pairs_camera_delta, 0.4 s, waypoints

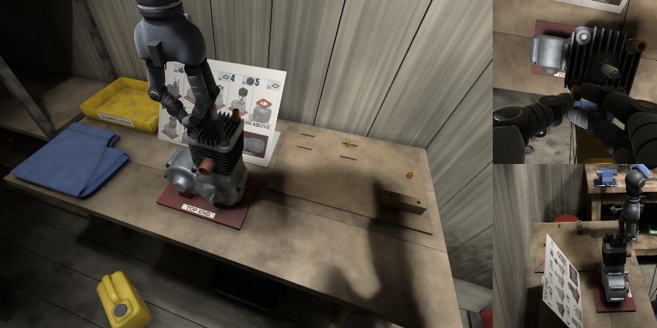R -114 -97 477, 3 67 74, 97 15 -17, 0, tips 0 -12 177, 15 14 178, -15 3 175. Base. Camera 606, 0 -68 -74

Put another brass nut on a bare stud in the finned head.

position x=-1 y=+1 z=+2 rotation rx=+0.0 ry=-0.4 rz=-0.3 thumb thumb_x=+0 thumb_y=+8 thumb_z=-3 index index_x=+0 index_y=-13 index_z=-5 middle middle_x=+0 middle_y=-1 middle_z=+0
